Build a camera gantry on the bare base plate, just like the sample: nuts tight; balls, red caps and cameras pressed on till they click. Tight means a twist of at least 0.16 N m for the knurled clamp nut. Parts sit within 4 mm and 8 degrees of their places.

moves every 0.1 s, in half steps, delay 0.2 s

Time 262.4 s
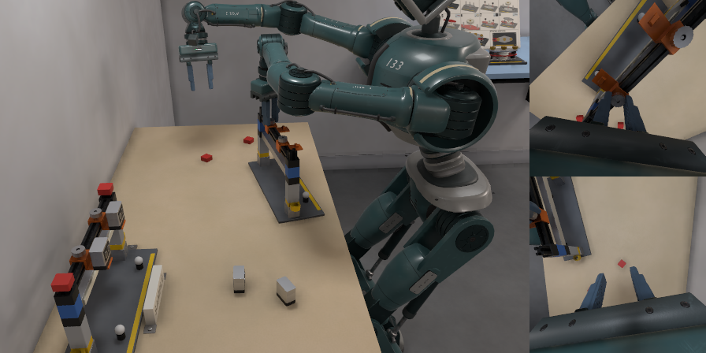C530 R450623587507596474404500473043e518578621 L501637558500600500428500430022e515586484

hold
L500500500500498500516
hold
hold
hold
hold
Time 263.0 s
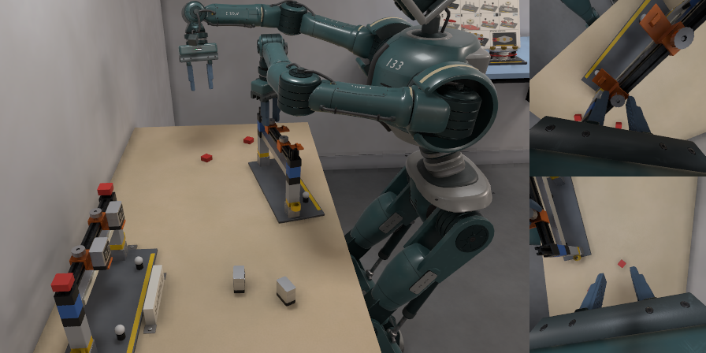C530 R450623587507596474404500473043e518578621 L501637558500600500429499430038e515586484

hold
L500496500
L500486500
L501474496
L501458486500496500500
L502450467500490500522
L504456441500482500500
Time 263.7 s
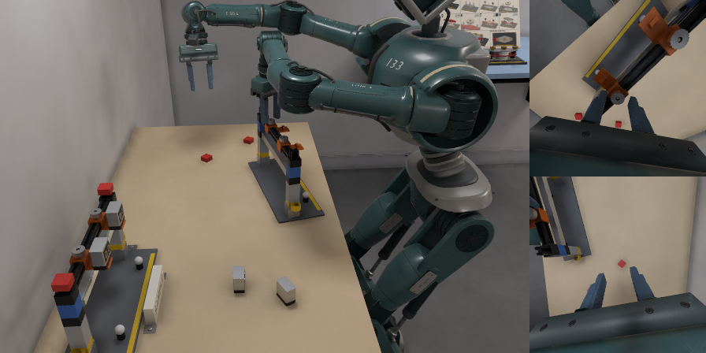C530 R450623587507596474404500473043e518578621 L501633557500600500429499429038e515584483

L504470414500474500500
L505484389500466500500
L507496376498462499500
L508500372500462497500
L508502372500460497500
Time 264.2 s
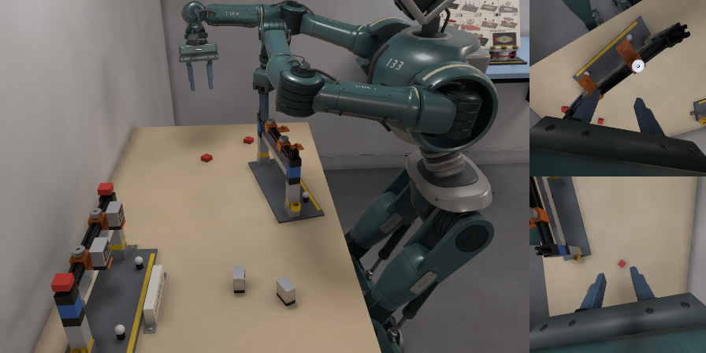C530 R450623587507596474404500473043e518578621 L502625535499600500447499415060e514581459

L509502370498460499500
L509502370498462499500
L506500370498462499500
L506502370498460499500
L508506372500460497500
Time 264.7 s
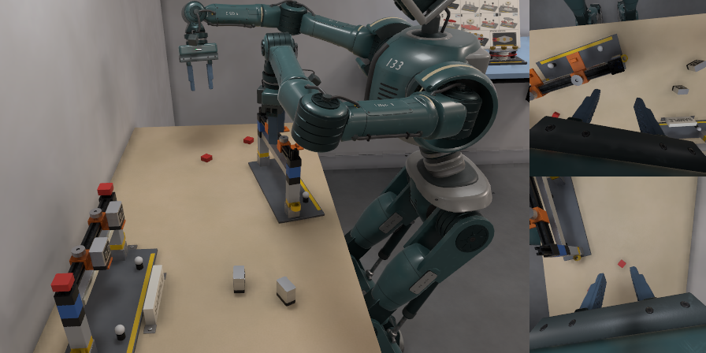C530 R450623587507596474404500473043e518578621 L504625504499600500477500403060e522583433

L507514376500462497500e583512407
L507530383498464499500e585512421
L506548390497466500500
L505566399500470500500
L504578404500472500500
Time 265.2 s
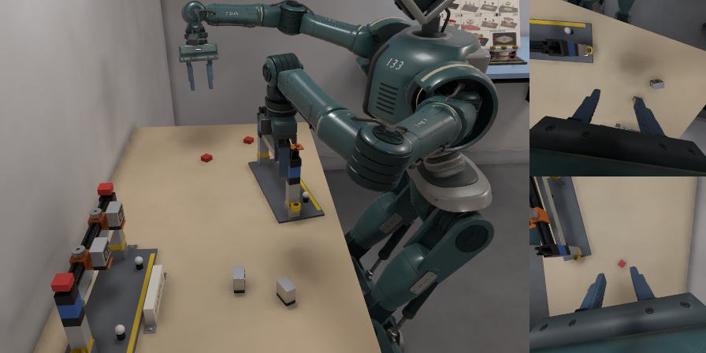C530 R450623587507596474404500473043e518578621 L507630468500600500516500401060e547588404

L506586405498472499500
L505586409498472499500
L505584416500474500500
L505578429499480502500e545508486
L502568450499486502500
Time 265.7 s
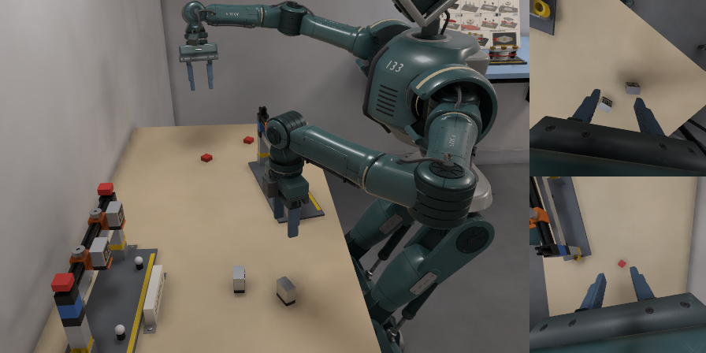C530 R450623587507596474404500473043e518578621 L508651443501600500542499409060e566595394

L501554468499490502500
L501536486
L500518497
L499506502500500500500
hold
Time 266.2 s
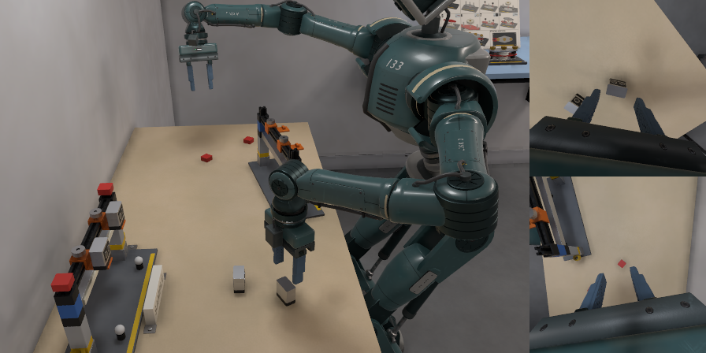C530 R450623587507596474404500473043e518578621 L509666433501600500551499414060e570597393

hold
hold
hold
L500508500
L500520500500502500500
L497532500
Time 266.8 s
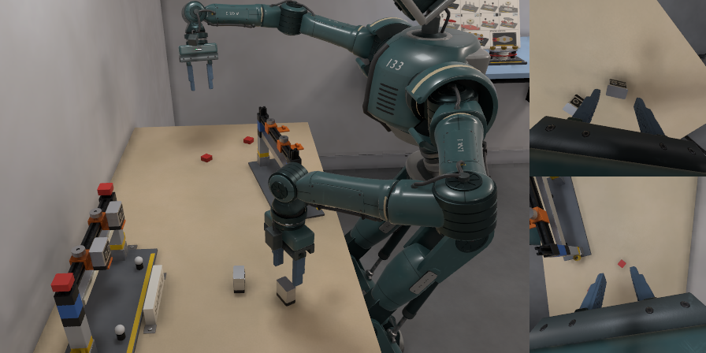C530 R450623587507596474404500473043e518578621 L509666433501600500551499414060e570597393

L497538500501502498500
L497538500
L500534500
L500524500
L500514500
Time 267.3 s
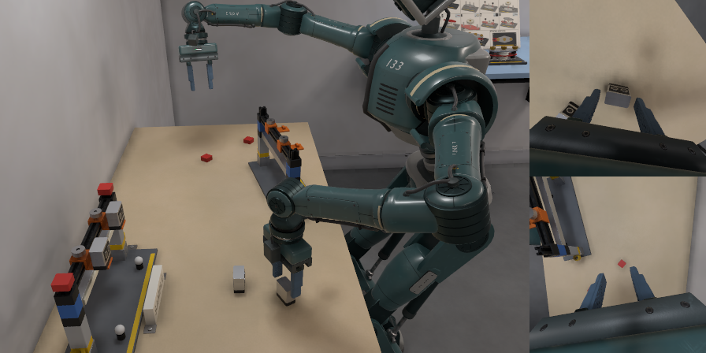C530 R450623587507596474404500473043e518578621 L508676433501600500550499413060e568600394

L500506500
hold
hold
L500500500500500500460
L500500500500500500460
L500500500500500500460
